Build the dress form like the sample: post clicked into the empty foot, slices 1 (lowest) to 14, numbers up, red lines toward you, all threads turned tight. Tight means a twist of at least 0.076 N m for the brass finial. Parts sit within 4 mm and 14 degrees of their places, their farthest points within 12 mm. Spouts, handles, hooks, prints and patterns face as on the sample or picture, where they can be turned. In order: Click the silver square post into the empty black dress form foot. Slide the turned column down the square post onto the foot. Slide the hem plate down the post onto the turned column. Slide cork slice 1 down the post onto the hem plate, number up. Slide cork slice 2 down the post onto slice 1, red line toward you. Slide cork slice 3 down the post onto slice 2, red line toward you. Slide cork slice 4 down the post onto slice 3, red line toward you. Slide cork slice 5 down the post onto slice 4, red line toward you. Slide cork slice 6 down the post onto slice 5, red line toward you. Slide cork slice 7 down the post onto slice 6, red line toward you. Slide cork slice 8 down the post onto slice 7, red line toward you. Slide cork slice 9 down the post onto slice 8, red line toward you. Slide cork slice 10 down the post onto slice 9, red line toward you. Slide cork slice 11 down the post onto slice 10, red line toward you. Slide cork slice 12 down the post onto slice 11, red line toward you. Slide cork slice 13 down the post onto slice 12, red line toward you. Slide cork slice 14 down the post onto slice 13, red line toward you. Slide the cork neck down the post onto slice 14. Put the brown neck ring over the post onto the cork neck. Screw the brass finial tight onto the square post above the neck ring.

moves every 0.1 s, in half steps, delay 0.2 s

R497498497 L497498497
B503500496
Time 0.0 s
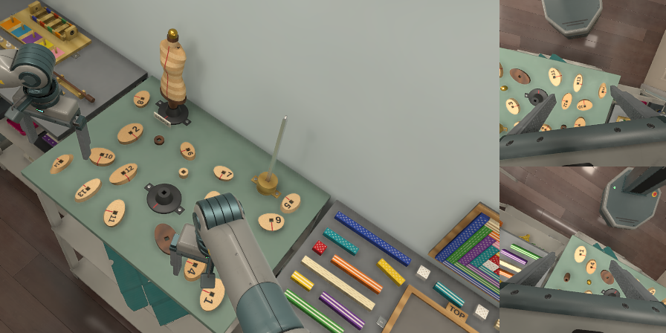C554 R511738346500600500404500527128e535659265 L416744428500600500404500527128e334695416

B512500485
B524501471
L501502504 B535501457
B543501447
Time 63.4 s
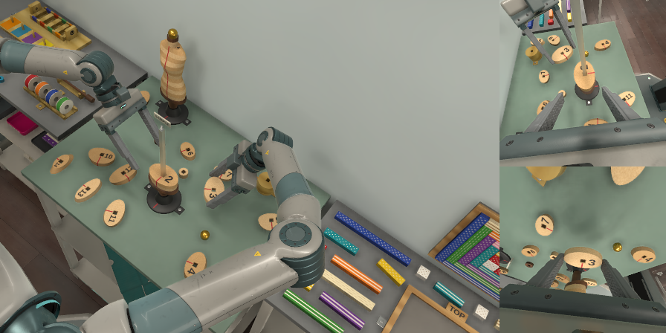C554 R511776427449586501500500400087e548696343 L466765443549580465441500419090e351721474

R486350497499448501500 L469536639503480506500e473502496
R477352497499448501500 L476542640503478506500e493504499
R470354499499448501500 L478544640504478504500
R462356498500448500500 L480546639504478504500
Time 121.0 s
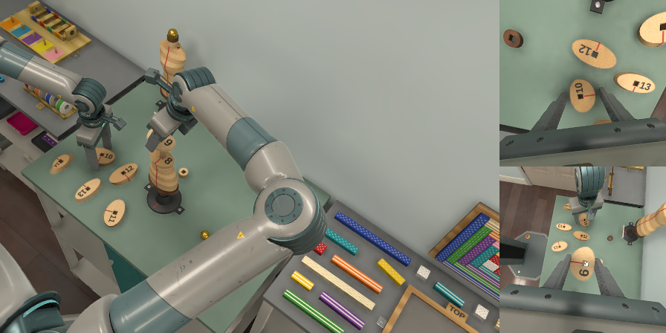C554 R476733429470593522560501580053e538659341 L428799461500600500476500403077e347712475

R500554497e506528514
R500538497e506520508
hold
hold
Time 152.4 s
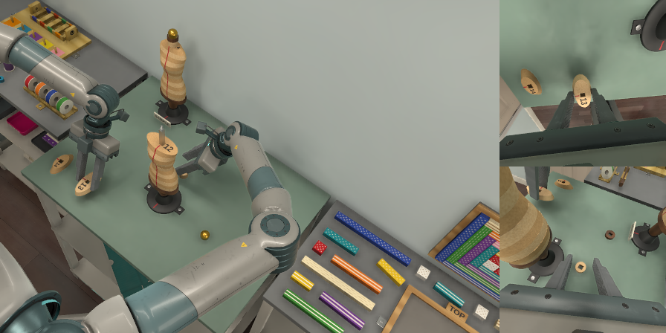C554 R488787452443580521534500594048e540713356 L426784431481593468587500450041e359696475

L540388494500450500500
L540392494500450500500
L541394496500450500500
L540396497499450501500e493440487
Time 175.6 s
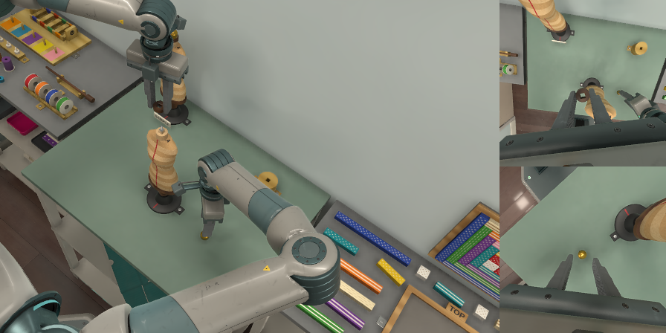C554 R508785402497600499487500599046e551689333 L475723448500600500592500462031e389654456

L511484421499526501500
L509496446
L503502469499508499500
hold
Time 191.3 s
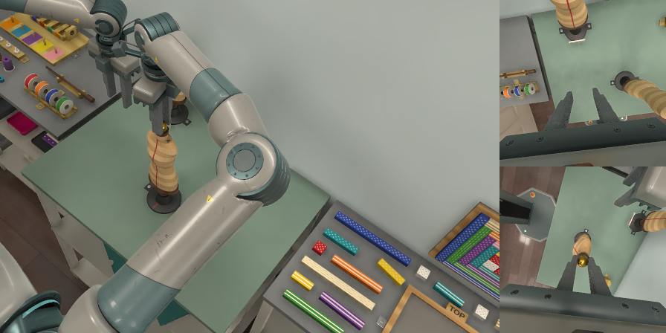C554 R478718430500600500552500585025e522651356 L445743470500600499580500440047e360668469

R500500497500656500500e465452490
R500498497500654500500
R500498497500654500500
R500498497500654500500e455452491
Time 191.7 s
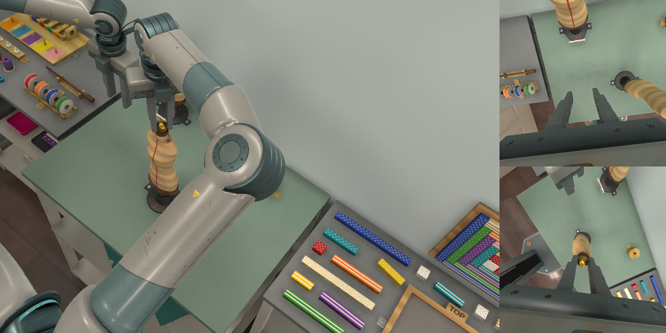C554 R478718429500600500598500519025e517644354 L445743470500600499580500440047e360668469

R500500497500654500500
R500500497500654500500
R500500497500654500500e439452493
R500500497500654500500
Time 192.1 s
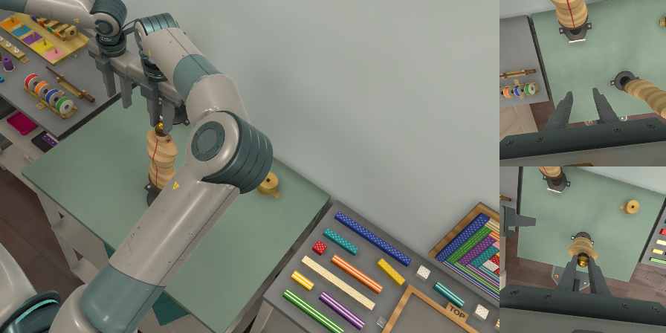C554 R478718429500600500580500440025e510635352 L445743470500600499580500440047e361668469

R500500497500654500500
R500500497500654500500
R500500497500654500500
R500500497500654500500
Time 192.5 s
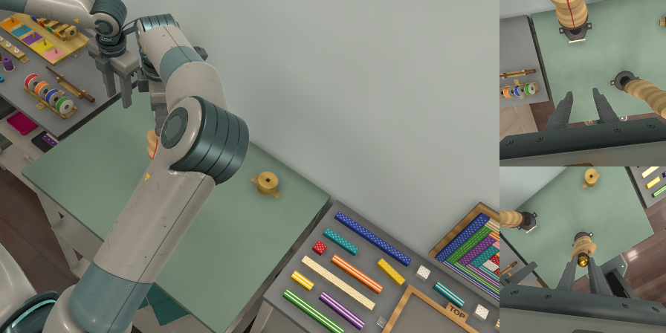C554 R478718430500600500509500400025e500627350 L445743470500600499580500440047e361668469

R500500497500654500500
R500500497500654500500
R500498497500622500500
R500498497500576500500
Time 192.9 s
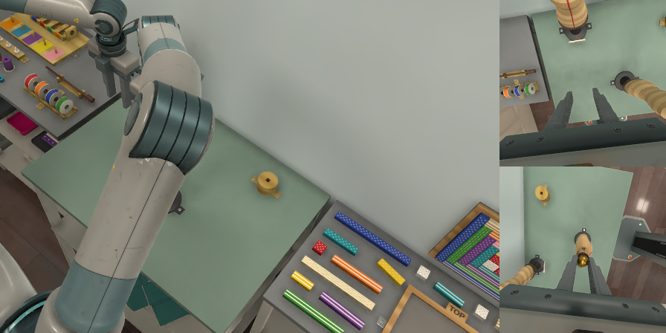C554 R478718430499600500432500426025e488621350 L445743470500600499580500440047e361668469

hold
hold
hold
hold
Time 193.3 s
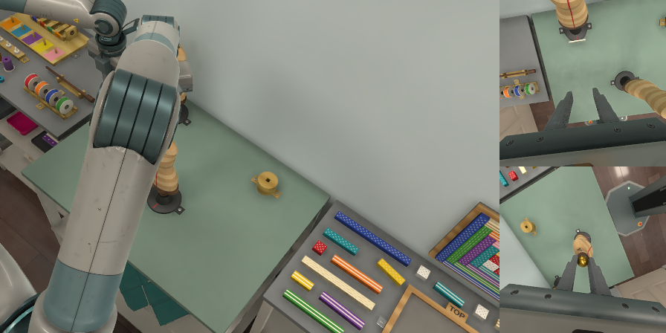C554 R478718430500600500404500471025e479618350 L445743470500600499580500440047e361668469

R500498497500500500510
hold
R500498497500498500500
R501500496500466500500
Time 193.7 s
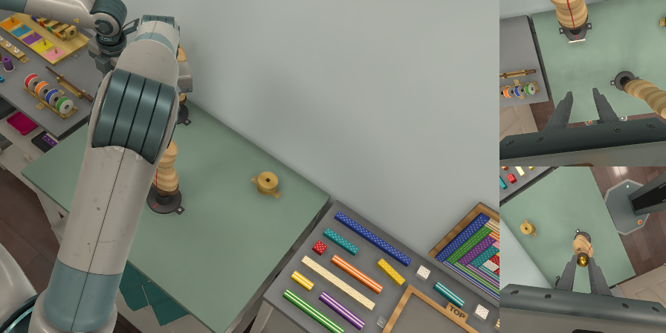C554 R478718430500600500404500472035e479618350 L445743470500600499580500440047e361668469

R500500494500422500500
R501500496500382500500e592536504
R501498496500360500500e623558507
R503498497500352500500
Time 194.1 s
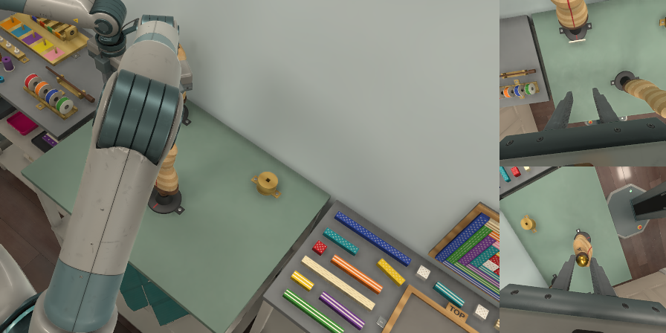C554 R478718430500600500409500458035e482618350 L445743470500600499580500440047e361668469

R503498497503350500500
R501496499503348500500
R500496497501348501500
R500496497500346500500
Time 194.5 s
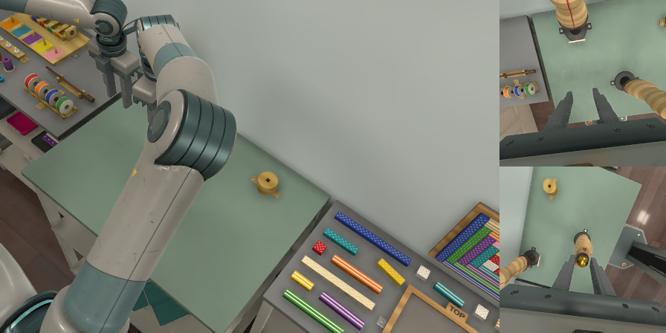C554 R478719429500600499464499407035e499626350 L446743470500600499580500440047e361668469

R500498497500346500500
R501500499500346500500 L500498497
R500500497500348500500
R501498496500348500500e542556517
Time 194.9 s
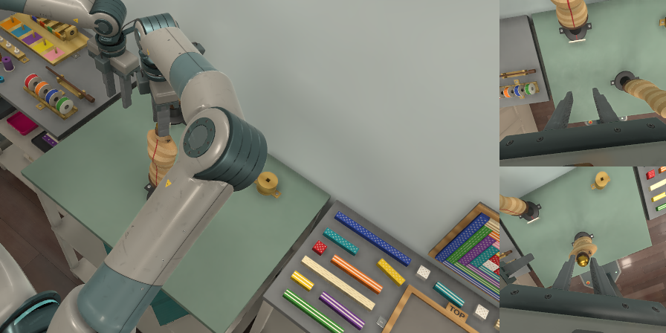C554 R478718430500600500545500411035e510635352 L445743470500600500580500440047e360668469

R500498497500348500500
R501498496500346500500
R500500497500346500500
R500500497500350500500e528552517
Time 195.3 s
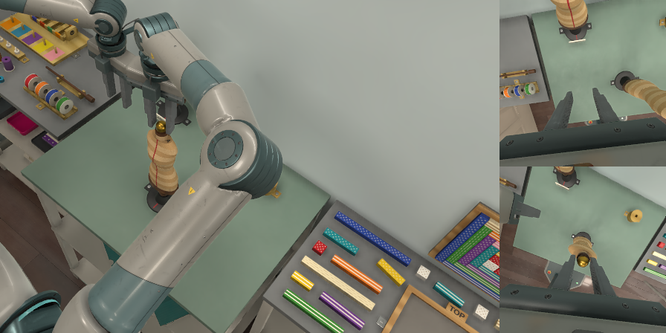C554 R478718430500600500599499483035e518646355 L445743470500600500580500440047e360668469

R500498497500354500500
R500498497500356500500e516534513
R500498497499352501500
R500498497499350501500e514538514
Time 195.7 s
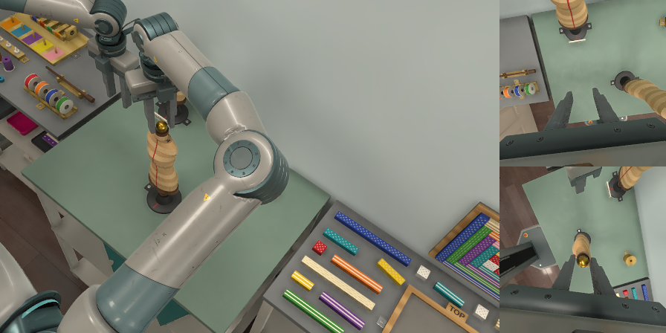C554 R478718430501600500580499560035e522653357 L445743470500600499580500440047e360668469

R500498497500348500500
R500498497500346500500
R500498497500346500500e511544517
R500500497500346500500
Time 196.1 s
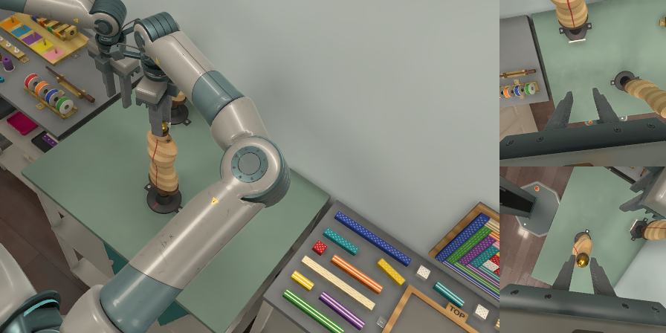C554 R478718430500600500522500598035e524657358 L445743470500600499580500440047e360668469

R500498497500346500500
R500498497500346500500
R501498496500346500500e506538517
R500500497500372500500
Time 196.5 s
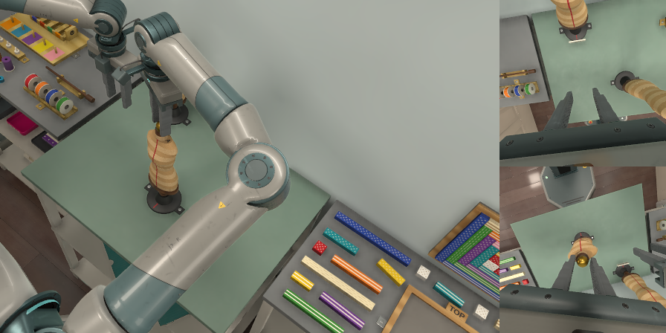C554 R478718430500600500443500582035e526664361 L445743470500600499580500440047e360668469

R500500497500416500500
hold
hold
R500498497500494500485
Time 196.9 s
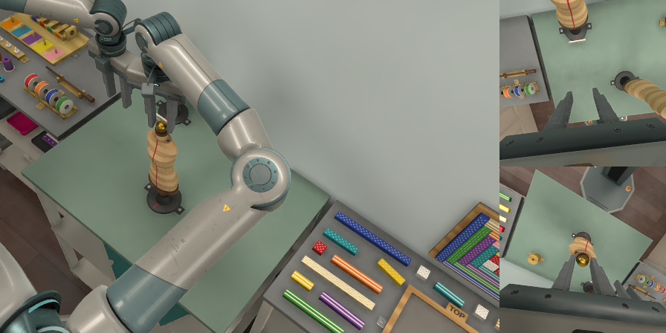C554 R478718430500600500403500524035e527669363 L445743470500600499580500440047e360668469

hold
hold
R499498496
hold
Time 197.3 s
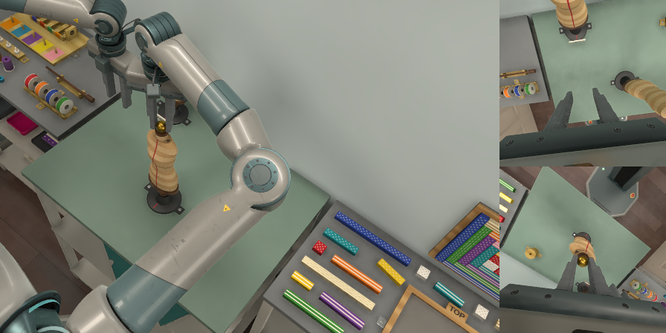C554 R478718430500600500401500517025e527669363 L445743470500600499580500440047e360668469

R499498496500500500494
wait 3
R500498497500546500500
R500498497500592500500
R500498497500630500500
R499498496500642500500e492466489
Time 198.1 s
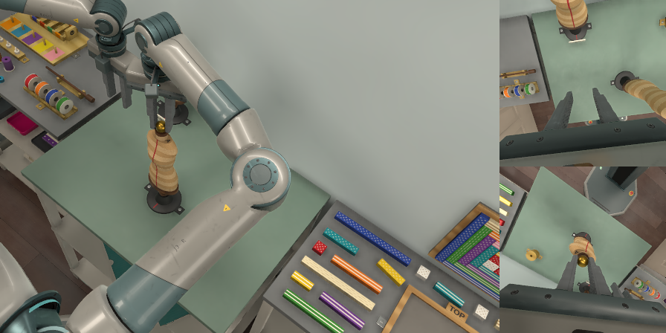C554 R478718430500600500406500535025e527668362 L445743470500600499580500440047e360668469

R499498496500622500500
R499498496500594500500
R499498496500568500500
R499498496500556500500
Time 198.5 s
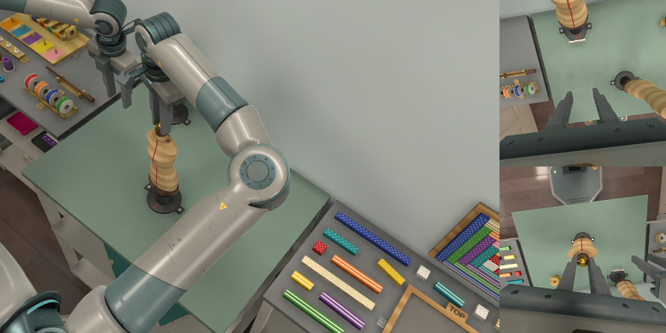C554 R478718430500600500444500583025e526664361 L445743470500600499580500440047e360668469

R499498496500552500500
R499498496500556500500
R499498496500582500500
R499498496500612500500e487470493
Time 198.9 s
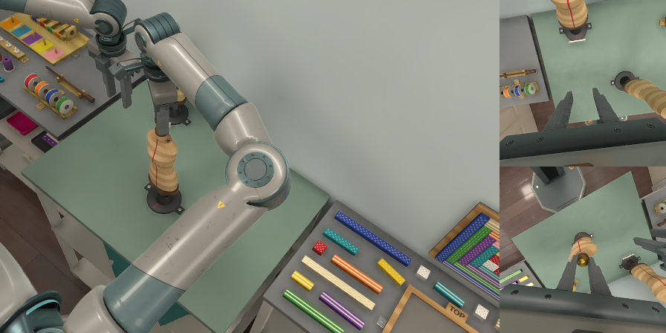C554 R478718430500600500473500596025e526661360 L445743470500600499580500440047e360668469

R499498496500636500500
R499498496500648500500
R500498497500652500500e479456490
R499498499500654500500
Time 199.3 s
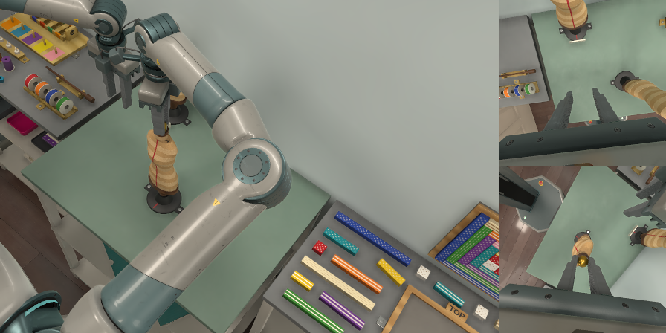C554 R478718430500600500531500595025e524657358 L445743470500600499580500440047e360668469

R499498499500654500500
R500498497500654500500e470454490
R500498497500654500500
R500498497500654500500
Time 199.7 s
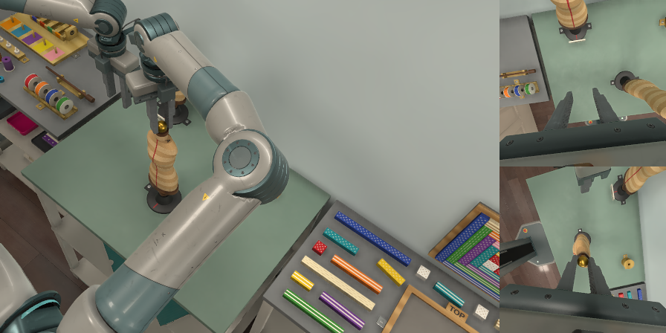C554 R478718429500600500591500541025e521650356 L445743470500600500580500440047e360668469

R499498499500654500500e462452490
R500498497500650500500
R500498497500624500500
R500498497500594500500
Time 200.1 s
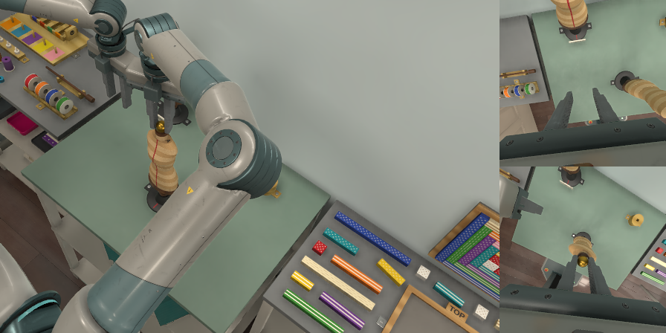C554 R478718429500600500592500460025e516642354 L445743470500600499580500440047e360668469

R500498497500570500500
R500498497500558500500
R500498497500552500500
R500498497500556500500e476482499
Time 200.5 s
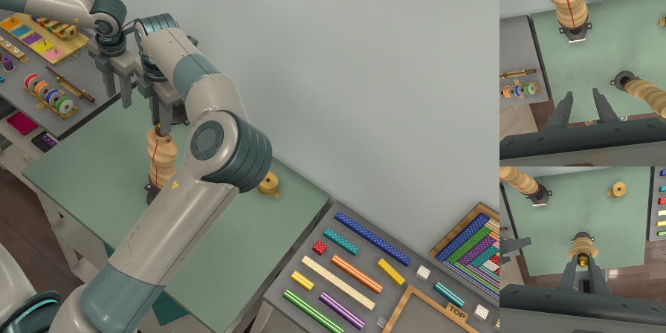C554 R478718430500600499559500419025e511636352 L445743470500600499580500440047e360668469

R500498497500582500500
R500498497500612500500
R500498497500634500500
R500498497501642499500
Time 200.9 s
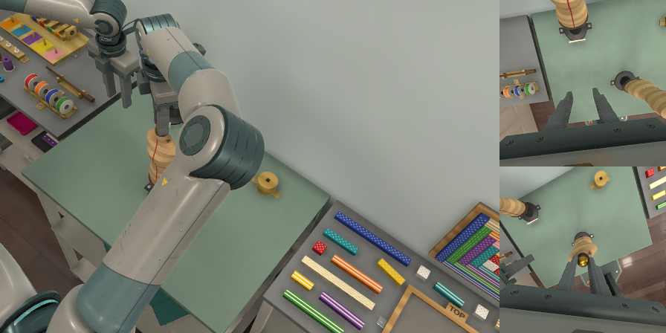C554 R478719430500600500527500404025e507633351 L445743470500600499580500440047e360668469

R500498497501620499500
R500498497500592500500
R500498497500570500500
R500498497500488500500
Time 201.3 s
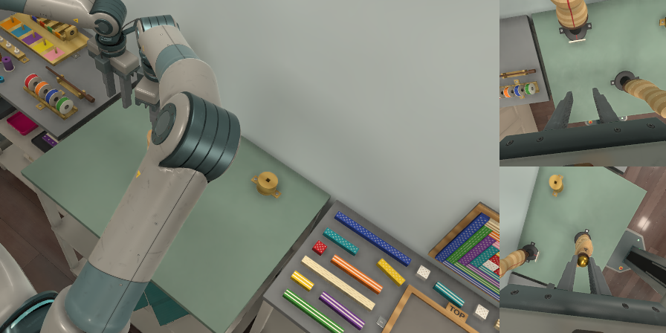C554 R478719430500600500458500409025e499626350 L445743470500600499580500440047e360668469

hold
R501498496
hold
hold
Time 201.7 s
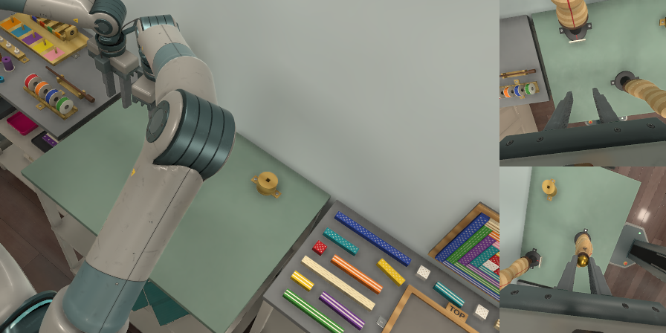C554 R478719430500600500455500411025e497625350 L445743470500600499580500440047e360668469

R501498496500498500510
hold
hold
hold
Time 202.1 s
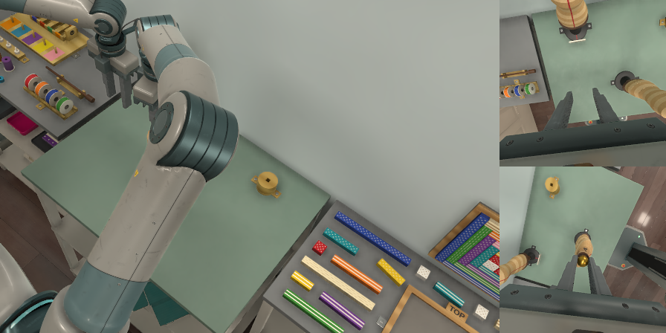C554 R478719430500600500458500409035e498626350 L445743470500600499580500440047e360668469

R500498497500492500500
R500498497500462500500
R500498497500430500500
R500500497501404501500
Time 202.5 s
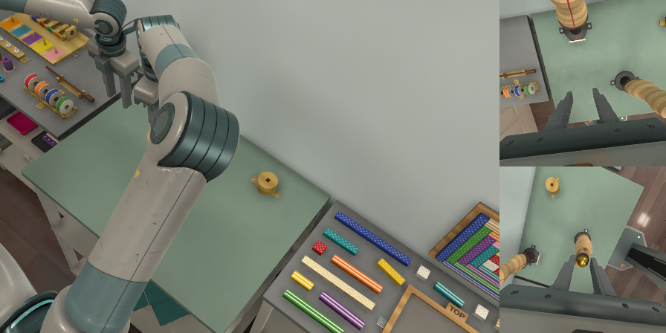C554 R478718430500600500460500408035e498626350 L445743470500600499580500440047e360668469

R500500497501400501500
R500500497501426501500
hold
hold
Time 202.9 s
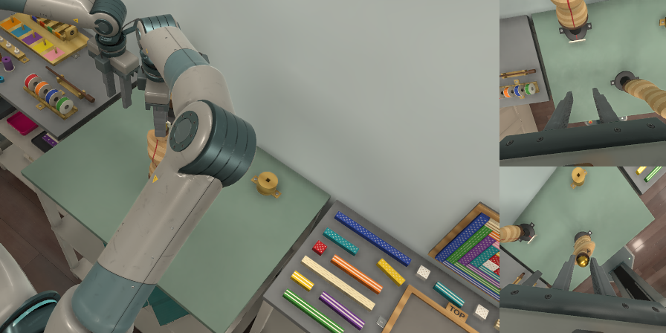C554 R478719430499600500511500401035e506631351 L445743470500600499580500440047e360668469

R500496497501494499485
hold
hold
hold
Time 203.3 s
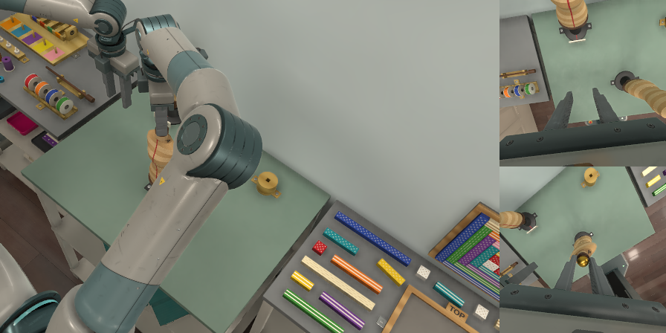C554 R478719430500600500518500402025e507632351 L445743470500600499580500440047e360668469

R500498497500510500500
R500498497500550500494e476484501
R500498497500592500500
R500498497500624500500
R500498497500630500500
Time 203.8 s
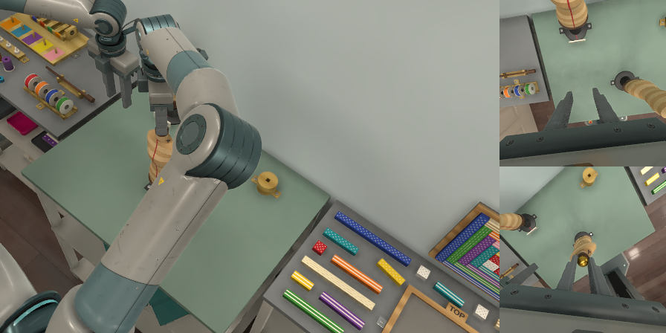C554 R478719430499600500512500401025e506631351 L445743470500600499580500440047e360668469

R501498496500600500500
hold
hold
R501498496
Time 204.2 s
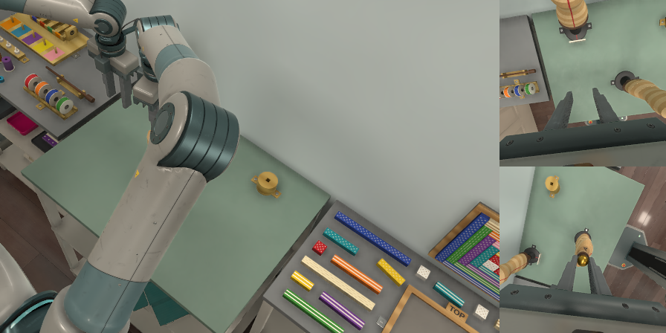C554 R477719430499600500453500412025e498625350 L445743470500600499580500440047e360668469

hold
hold
R501498496500504500525
hold
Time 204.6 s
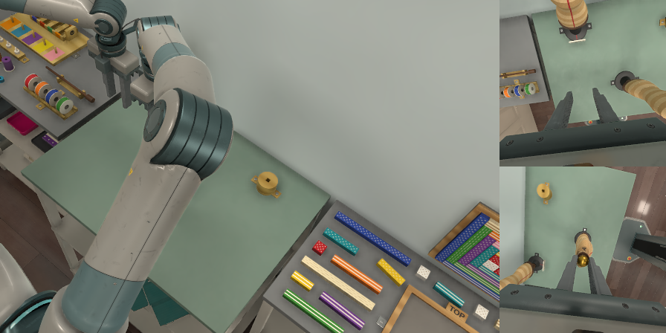C554 R478719430499600500443500418025e496624350 L445743470500600499580500440047e360668469

hold
hold
R500496497
R500484497
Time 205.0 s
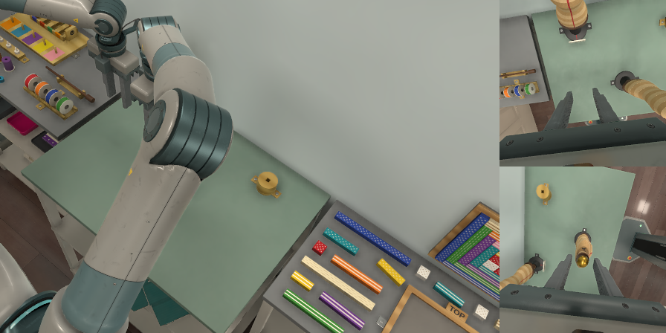C554 R478719430499600500442500418050e496624350 L445743470500600499580500440047e360668469

R500466494
R503436483
R507414465
R514412432e530476434
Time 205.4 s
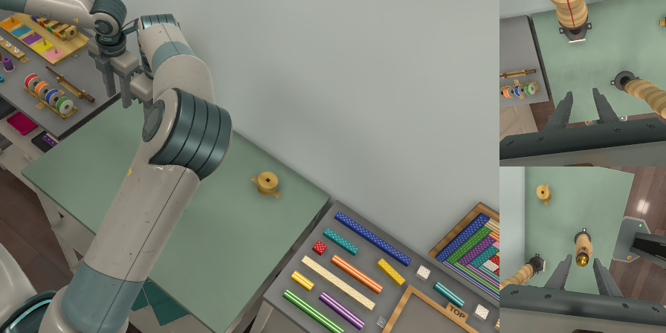C554 R478717430499600500442500419050e496624349 L445743470500600499580500440047e360668469

R520426404e544476414
R526448393
R524466400
R517478424e533494439
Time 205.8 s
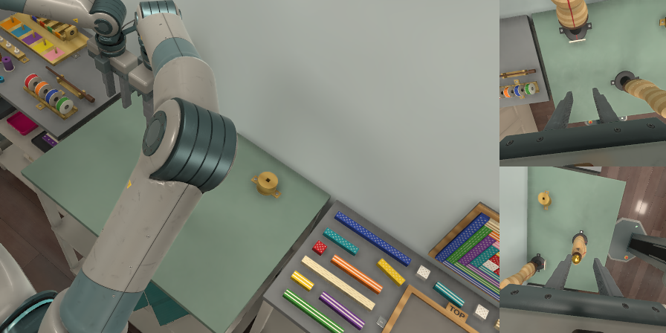C554 R479704422500600501442500419050e498619339 L445743470500600499580500440047e360668469

R510488448e528502463
R504494470e521506484
R501496484e511506497
hold
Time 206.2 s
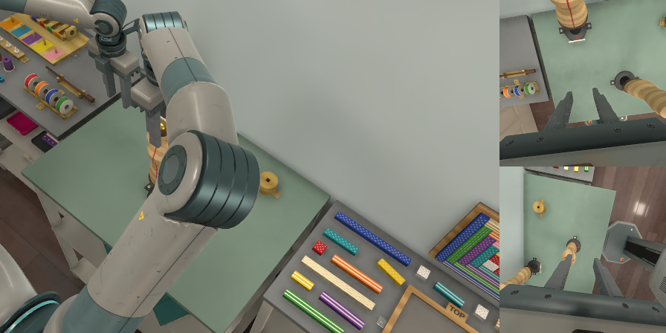C554 R482700409499600501442500419050e504617327 L445743470500600500580500440047e360668469

R500498494
hold
hold
hold
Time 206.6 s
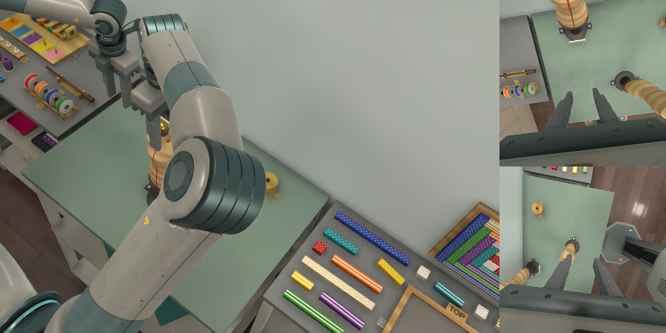C554 R483700407499600500442500419050e505617325 L445743470500600499580500440047e360668469

hold
hold
hold
hold
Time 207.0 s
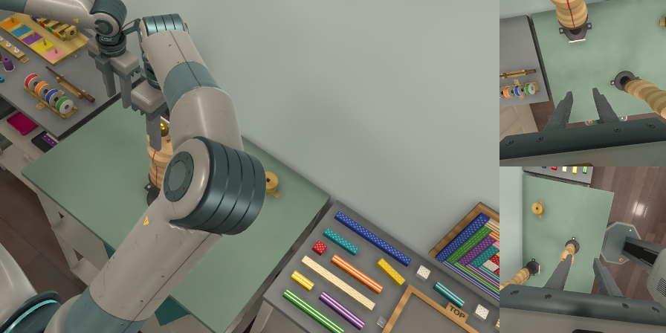C554 R483700407499600500442500419050e505617325 L445743470500600499580500440047e360668469

hold
hold
hold
hold
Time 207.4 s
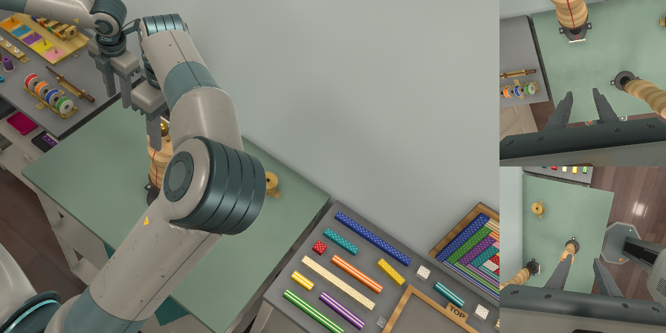C554 R483700407499600500442500419050e505617325 L445743470500600499580500440047e360668469

done
